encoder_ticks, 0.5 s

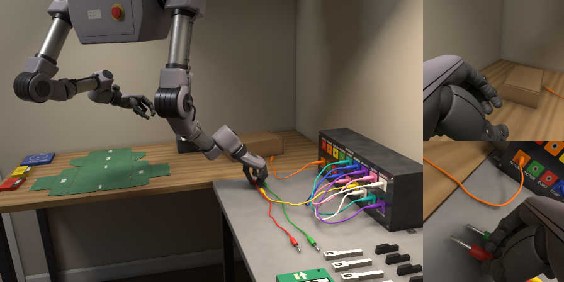R joints -28 0 80 -52 -37 97, 243 -333 22, 8 4 -100, 55 -83 1, 6, tips 15 36 124, 21 58 125, 5 56 124, -12 41 57, -27 39 52. L joints -43 5 135 52 -46 -11, 258 131 253, 11 -66 -75, -97 8 -21, 22, tips 15 -28 124, 22 -65 125, 5 -66 125, -11 -40 66, -27 -38 59. Torso joints 685. Base. Camera -1009 -811 596, 85 44 -29, 44 -89 -6
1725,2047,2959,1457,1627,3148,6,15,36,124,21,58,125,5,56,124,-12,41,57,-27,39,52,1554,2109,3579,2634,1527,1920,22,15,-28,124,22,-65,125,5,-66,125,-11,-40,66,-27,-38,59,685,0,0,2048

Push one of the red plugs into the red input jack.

1701,2025,3182,1560,1376,3106,0,20,69,107,20,40,118,5,42,116,-12,43,56,-27,39,51,1555,2108,3579,2634,1527,1920,22,14,-29,125,22,-65,125,5,-67,125,-11,-40,66,-27,-38,59,685,0,0,2048
